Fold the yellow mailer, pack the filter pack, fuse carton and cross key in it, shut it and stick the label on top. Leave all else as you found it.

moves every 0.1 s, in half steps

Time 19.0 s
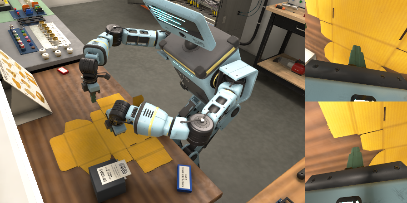C539 R429709500499600501551501414000e451648573 L461709448475588540546547425000e550665410

R499562494 L496548501
R499554496 L498548498
R502526498e500510498 L500536500
R502510500e500500498 L500526500
R501514496e501502496 L500526500e498506502
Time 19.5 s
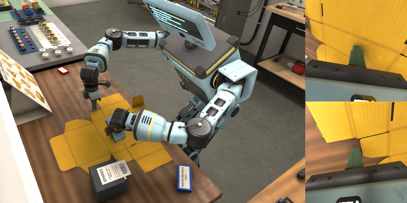C539 R429720499499600501551501414000e451653571 L461719448475588540546547425000e549670411

R505518491 L500524500
R508510485
R508504485500500498500
R506502485 L500520500499500496500
R508492485
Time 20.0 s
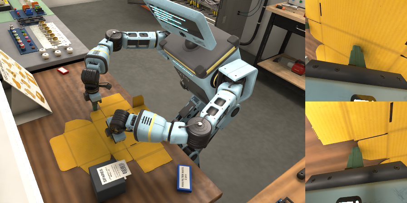C539 R430721498499600502551502414000e451654569 L461720448475588540546547425000e549670411

R508476485
R510460482
R513454478
R516458471
R521466463
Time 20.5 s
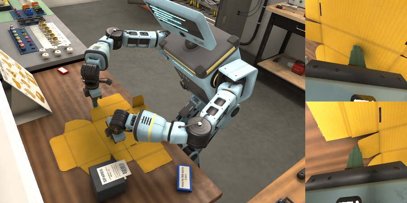C539 R432712495499600502551502414000e452650567 L461720447475588540546547425000e549670411

R524474456e510482470
R528484454
R527496452
R522496456
R524502458
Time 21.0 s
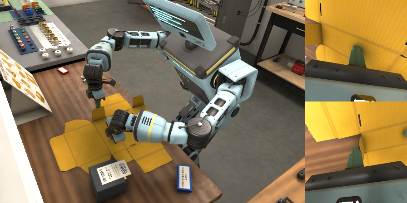C539 R438707484499600501551501414000e455648558 L461720447475588540546547425000e549670411

R524510458
R522516458
R521522463
R518528467
R512534474e510514474
